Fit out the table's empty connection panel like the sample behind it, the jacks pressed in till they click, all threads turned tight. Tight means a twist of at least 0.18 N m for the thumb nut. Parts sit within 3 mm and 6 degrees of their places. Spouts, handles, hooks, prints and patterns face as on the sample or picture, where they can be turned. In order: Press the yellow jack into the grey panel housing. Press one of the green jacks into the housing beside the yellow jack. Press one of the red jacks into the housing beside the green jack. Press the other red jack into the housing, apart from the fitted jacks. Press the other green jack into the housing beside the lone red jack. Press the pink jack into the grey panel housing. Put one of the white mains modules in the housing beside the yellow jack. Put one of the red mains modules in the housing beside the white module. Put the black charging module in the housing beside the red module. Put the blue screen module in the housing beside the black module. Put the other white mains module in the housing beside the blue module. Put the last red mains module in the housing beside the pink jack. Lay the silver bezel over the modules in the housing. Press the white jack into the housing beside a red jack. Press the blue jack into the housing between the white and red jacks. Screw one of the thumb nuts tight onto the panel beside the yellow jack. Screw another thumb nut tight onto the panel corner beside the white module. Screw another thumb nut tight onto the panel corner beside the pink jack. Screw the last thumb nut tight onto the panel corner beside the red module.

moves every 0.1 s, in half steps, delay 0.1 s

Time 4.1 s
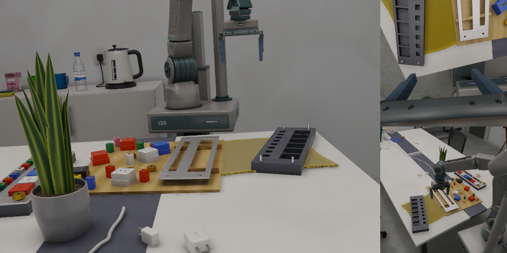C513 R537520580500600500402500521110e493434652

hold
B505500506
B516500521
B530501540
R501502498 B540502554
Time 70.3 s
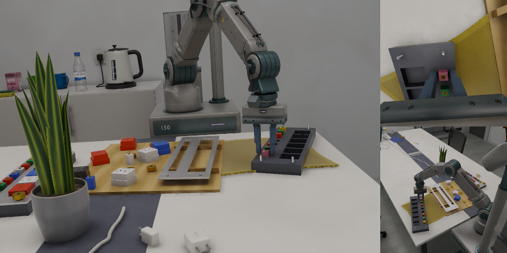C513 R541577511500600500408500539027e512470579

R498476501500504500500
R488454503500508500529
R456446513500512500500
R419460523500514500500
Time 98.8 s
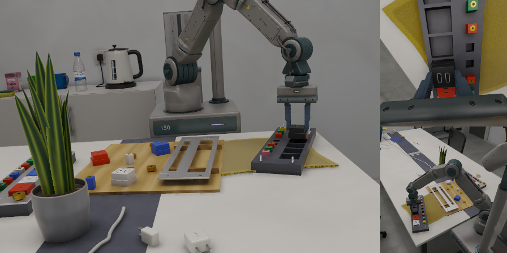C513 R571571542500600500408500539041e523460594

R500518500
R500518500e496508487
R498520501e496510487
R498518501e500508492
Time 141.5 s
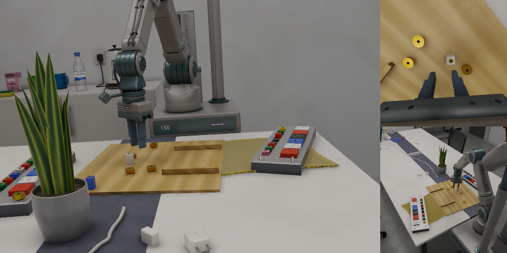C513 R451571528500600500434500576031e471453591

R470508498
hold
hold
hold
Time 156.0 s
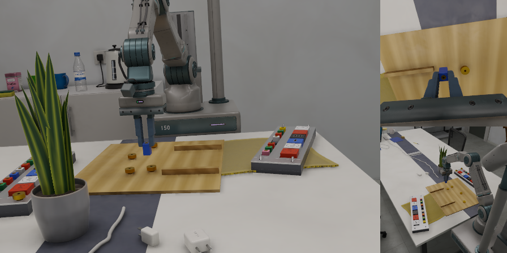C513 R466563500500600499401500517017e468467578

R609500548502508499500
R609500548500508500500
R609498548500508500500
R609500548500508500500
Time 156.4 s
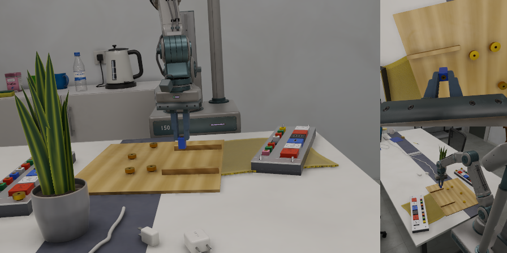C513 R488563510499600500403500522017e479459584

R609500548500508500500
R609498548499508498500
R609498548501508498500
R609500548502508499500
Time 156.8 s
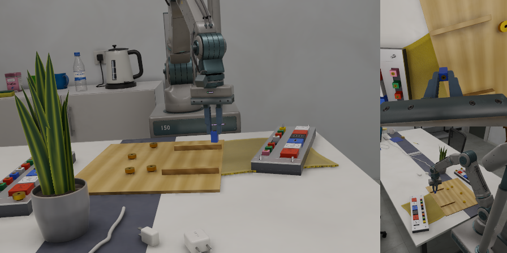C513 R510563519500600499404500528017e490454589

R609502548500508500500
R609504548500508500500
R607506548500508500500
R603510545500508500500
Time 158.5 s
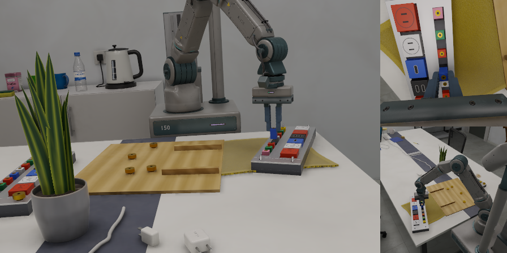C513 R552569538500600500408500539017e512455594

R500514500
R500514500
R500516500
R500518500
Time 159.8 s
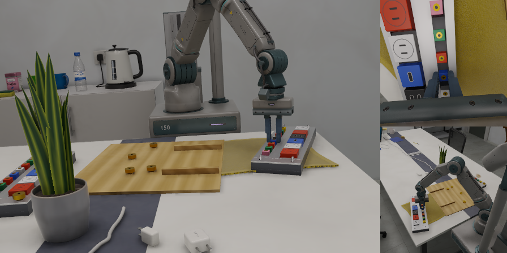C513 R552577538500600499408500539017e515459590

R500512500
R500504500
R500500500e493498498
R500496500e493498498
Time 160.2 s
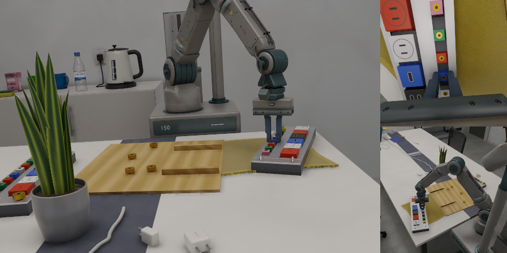C513 R552577538500600499408500539017e515459591

Re496498499
hold
hold
R500494500500500500510
hold
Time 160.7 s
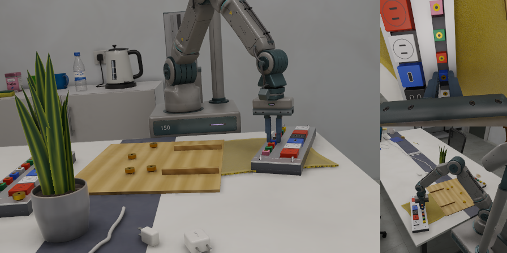C513 R552577538500600499408500539017e514459590

hold
hold
R500502500
hold
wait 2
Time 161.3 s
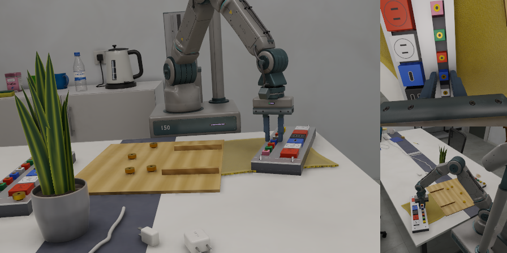C513 R552576538500600499408500539027e514459590

R496476501500484500500
R488452503500464500513
R456446515500446500500
R422460526500436500500
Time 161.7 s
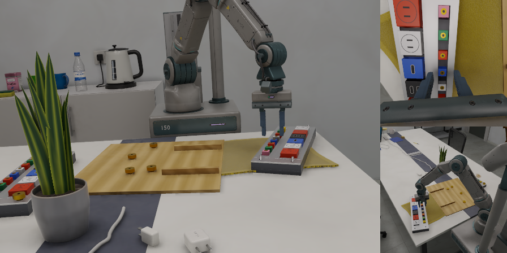C513 R551570538500600499403500523040e511456592

R398478536500430500500
R392490537500428500500
R388500538501428502500
R388500538502428501500
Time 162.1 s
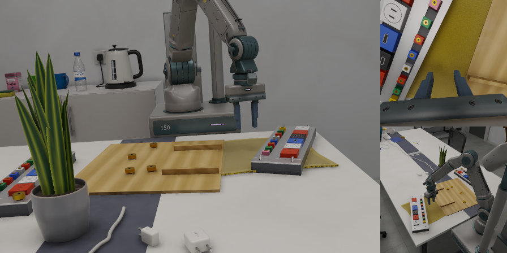C513 R531566545500600499403500475040e497448598

R388500538502428499500
R390500538500428500500
R388500538501428502500
R388500538501428502500
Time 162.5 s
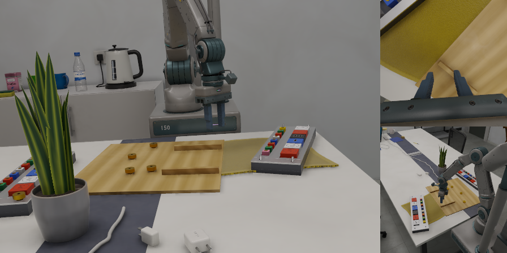C513 R508567553500600499428500431040e484443605

R388500538501428502500
R388502538500428500500
R390508538500428500500
R390514536501428502500
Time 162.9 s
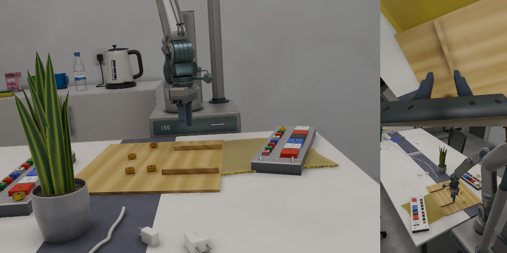C513 R485567561500600500470500405040e473440614

R397520534501430502500e443504518
R407524533501434502500
R426524525500448500500
R449518517500464500500
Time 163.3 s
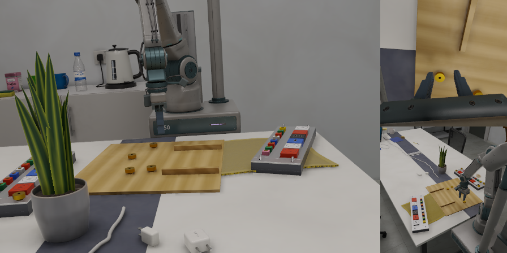C513 R465571568500600500517500401040e462441618

R473508508500482500500
R490502503501494502500
hold
hold
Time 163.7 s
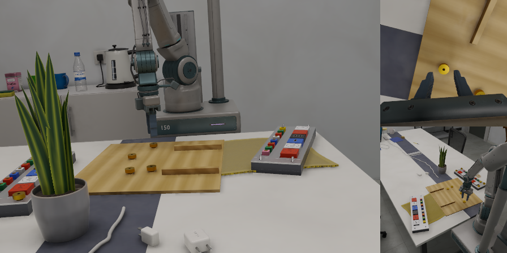C513 R460573569500600500529500404040e457442619

R500518500
R500536500
R502540499
R501532502
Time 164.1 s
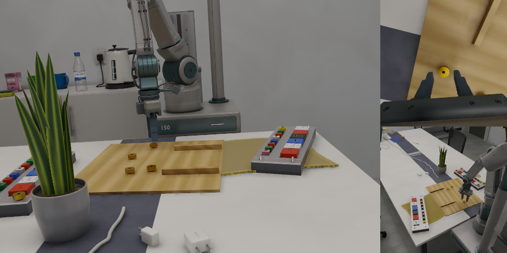C513 R460577569500600500528500404040e456443616

R501524502
R500518500
R499508498
hold
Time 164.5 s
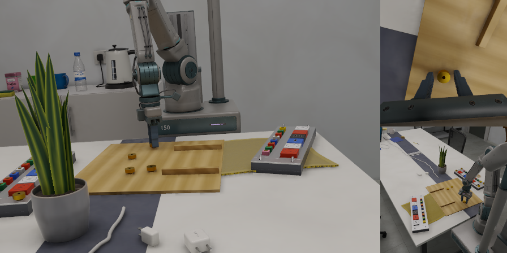C513 R460582569500600500528500404040e455446611

hold
R500500500500500500460
hold
hold
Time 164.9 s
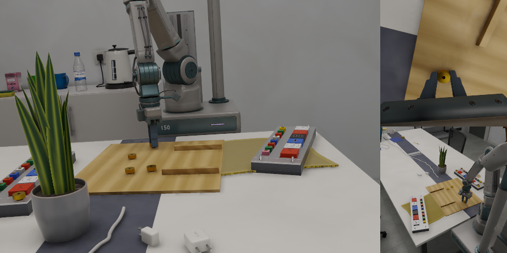C513 R460582569500600500528500404025e455446611

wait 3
R500464500
R506430500500496500500
R535422500500482500500
R571442500500464500500
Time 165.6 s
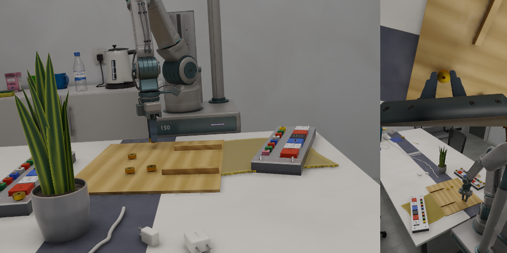C513 R460575569499600500529500404025e457443617

R596468500502446499500
R605486503502432499500
R609498502501426498500
R609500502499424498500
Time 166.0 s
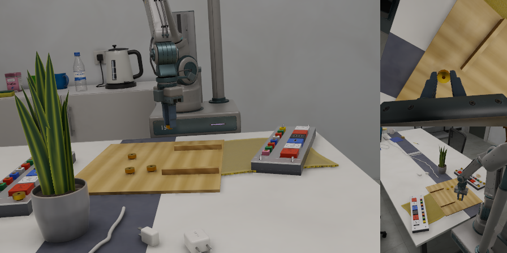C513 R478567569499600501560501420025e464439621

R609500504499426498500
R608500506499426498500
R609500508500426500500
R609500510500424500500
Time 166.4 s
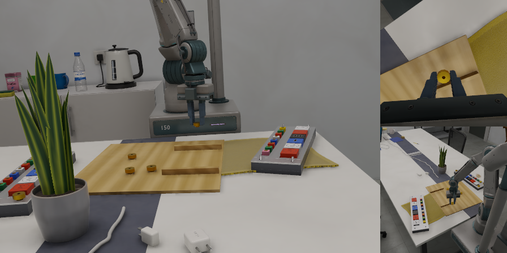C513 R500567570500600500592501461025e468440615

R610500512499424498500
R606500515499426498500
R607498517500426500500
R608500521500426500500
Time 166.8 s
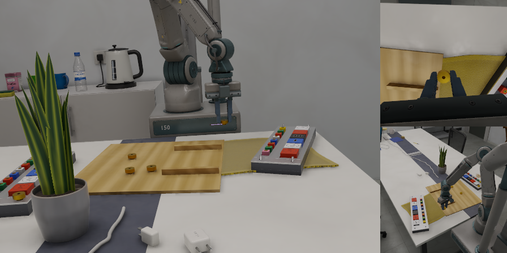C513 R522567573500600500599500514025e472444606

R606500522502426499500
R605502524501426498500
R605504526499426498500
R605506526500426500500
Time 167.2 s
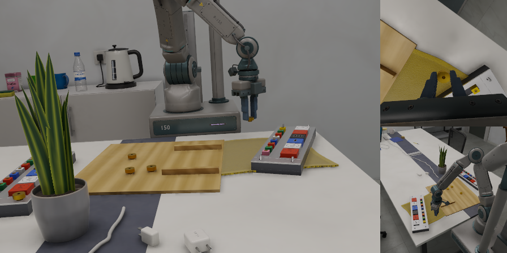C513 R543567577500600500578500562025e479451593

R599506526500428500500
R590508524500434500500
R571508521499448498500
R550506515499464498500
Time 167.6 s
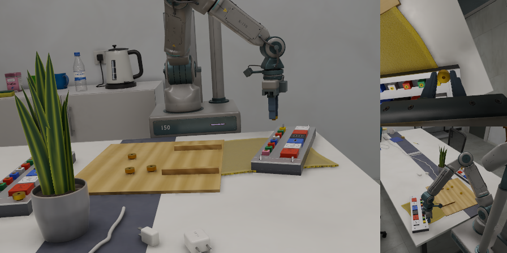C513 R564569582499600500538500593025e492460582

R525504507499482498500
R509500502500494500500
R500500500
hold
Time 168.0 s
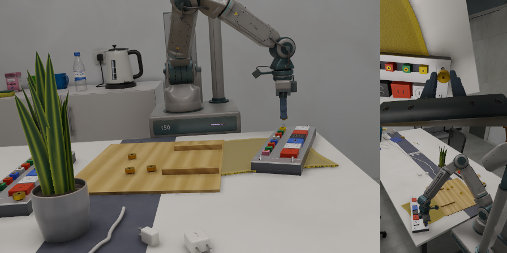C513 R571570584500600500522500598025e497464580

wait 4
R498498501
hold
hold
hold
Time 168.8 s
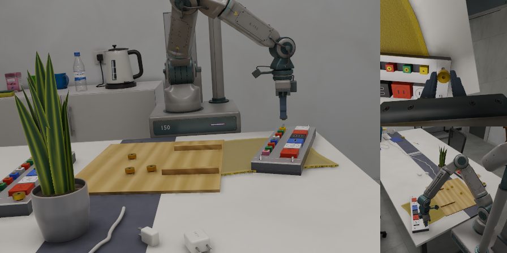C513 R570570584500600500522500598025e497464580

R498508501
R498516501
R498518501
R500514500
R500510500
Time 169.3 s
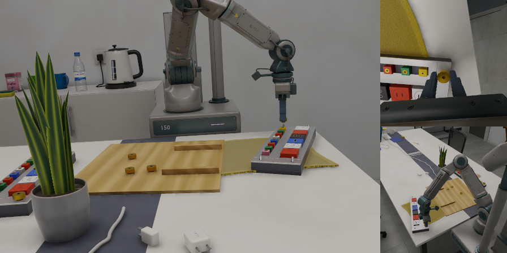C513 R570572584500600500522500598025e497465579

R500510500
R500510500
R500508500
R500508500
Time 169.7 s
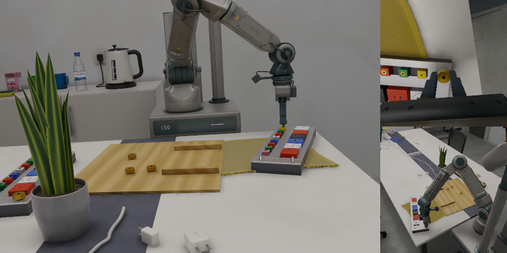C513 R570574584500600500522500598025e498466578

R499508498
R498506501
hold
hold
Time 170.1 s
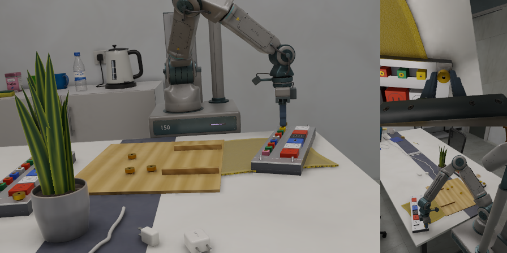C513 R570575584500600500522500598025e499466578

R498502501500544500500
R498502501500588500500
R500500500500610500500
R500500500500612500500
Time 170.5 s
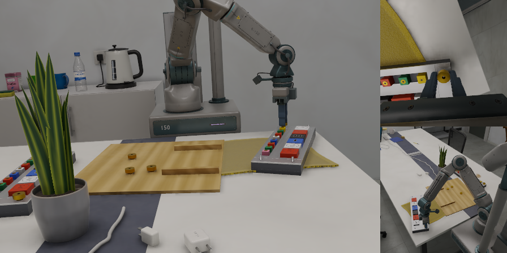C513 R570575584500600500548500588025e500464580

R500500500500614500500
R500500500500614500500
R500500500500612500500
R500500500500612500500
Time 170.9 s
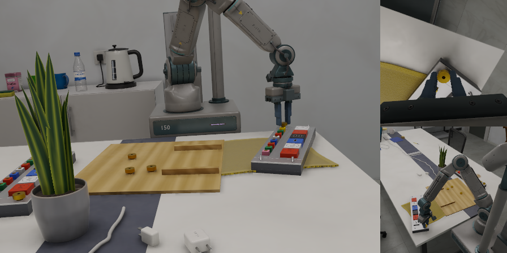C513 R570575585500600500596500527025e506457588

R500500500500612500500
R500500500500612500500
R500500500500612500500
R499500498500612500500
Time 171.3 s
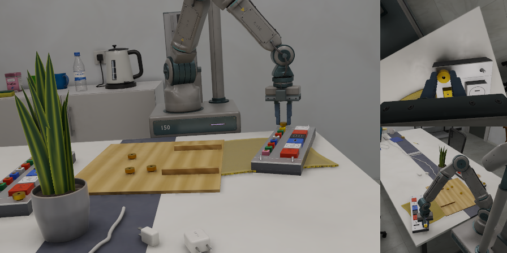C513 R571575584500600500587500451025e511453596

R499500498500612500500
R499500498500612500500
R498500499500612500500
R498500499500612500500
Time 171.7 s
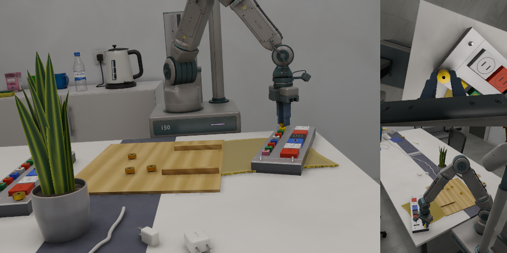C513 R571575584500600500526500403025e516451602

R498500499500612500500
R498500499500612500500
R498500499500612500500
R498500499500612500500
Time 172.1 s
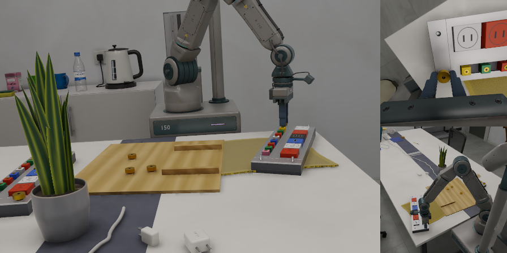C513 R571575584500600500450500414025e520449608

R498500501500612500500
R498500501500612500500
R498500501500612500500
R498500501500612500500
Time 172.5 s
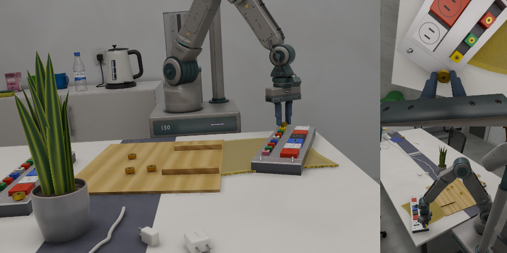C513 R570575584500600500403500475025e524448614

R498500501500612500500
R498500501500612500500
R498500501500612500500
R498500501500612500500
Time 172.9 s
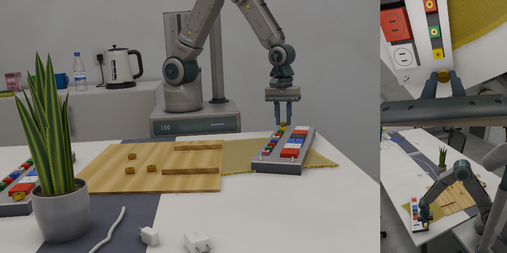C513 R570575584500600500414500552025e528448620

R498500501500612500500
R498500501500612500500
R498500501500612500500
R498500501500612500500
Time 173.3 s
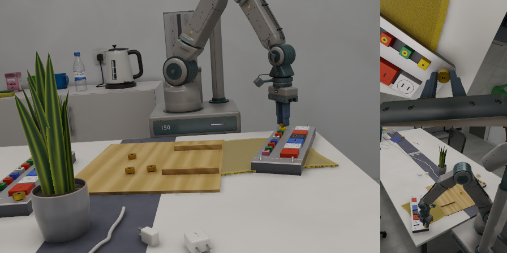C513 R570575584500600500477500597025e532449626

R498500501500612500500
R498500501500604500510
R498500501500568500508
R500500500500528500500
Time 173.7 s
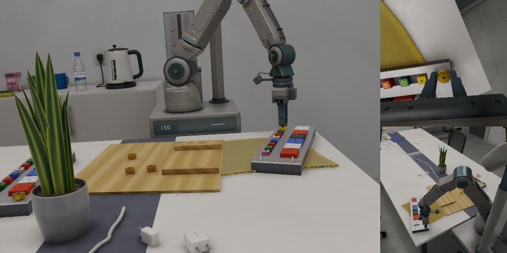C513 R570575584500600500551500586035e537450631

hold
R502500499500492500500
R500500500500454500500
R499500498500414500500
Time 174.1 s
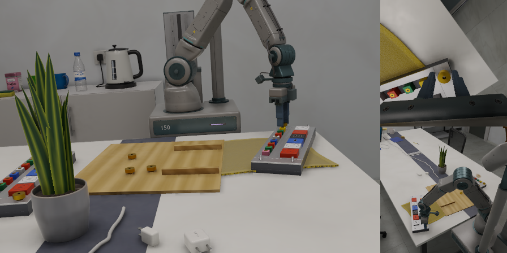C513 R570576584500600500560500580033e538450632

R499498498500392500500
R502498499500388500500
R500500500500388500500
R500500500500388500500
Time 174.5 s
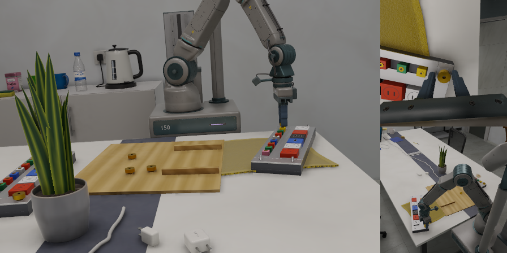C513 R570575584500600500497500600033e534449627

R500500500500388500500
R500500500500388500500
R500500500500388500500
R500500500500388500500
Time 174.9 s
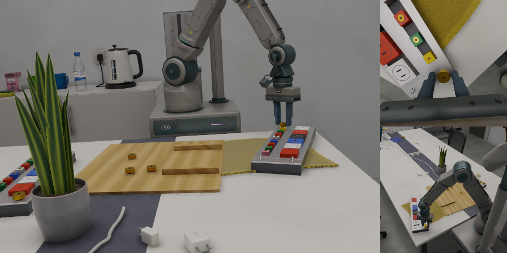C513 R570576584500600499427500568033e530448622

R500500500500388500500
R500500500500388500500
R500500500500388500500
R500500500501388502500
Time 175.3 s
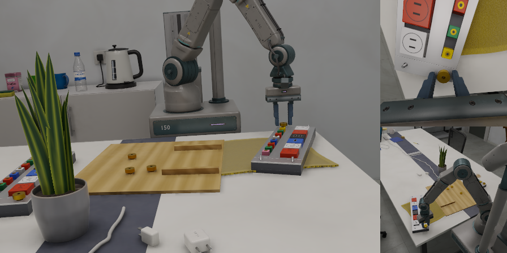C513 R570576584500600500400500496033e525448616

R500500500501388502500
R500500500500388500500
R498500501500390500500
R499500502500390500500
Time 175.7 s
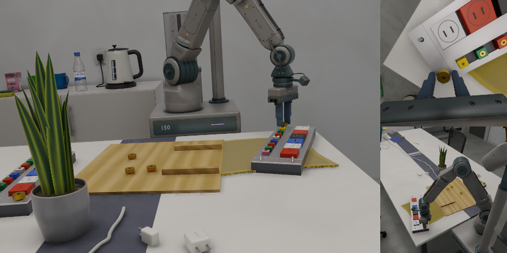C513 R570576584500600500433500426033e521449610

R501500502500388500500
R500500500500388500500
R500500500500388500500
R500500500500388500500
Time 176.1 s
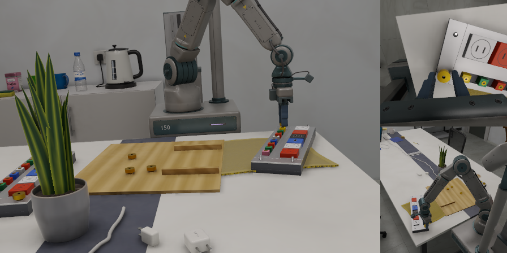C513 R570576584500600500505500400033e517450604

R498498501500388500500e471514463
R498500501500388500500
R500500500500388500500
R500500500500388500500
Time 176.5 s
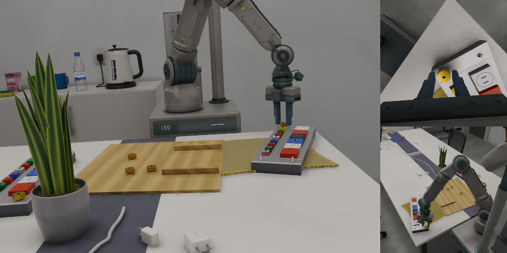C513 R570576584500600500574500433033e511453597

R500500500500388500500
R498500501500388500500
R500500500500388500500
R500500500500388500500
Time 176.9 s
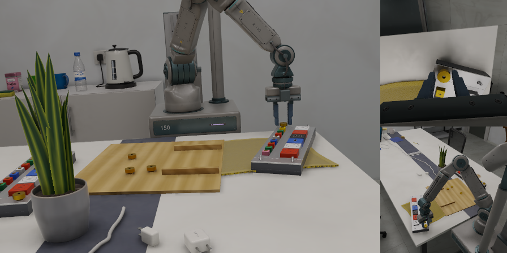C513 R570576584500600500600500506033e507457590

R500500500500388500500
R498500501500388500500
R500500500500388500500
R500500500500396500467
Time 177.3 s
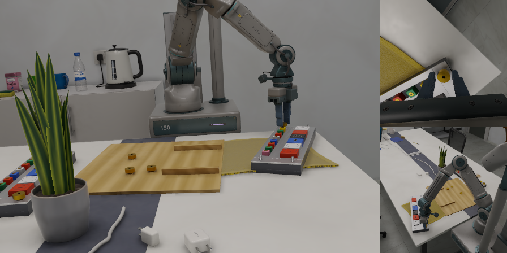C513 R570576584500600500566500575033e502462582

R500500500500432500500
hold
R500500500500496500500
hold
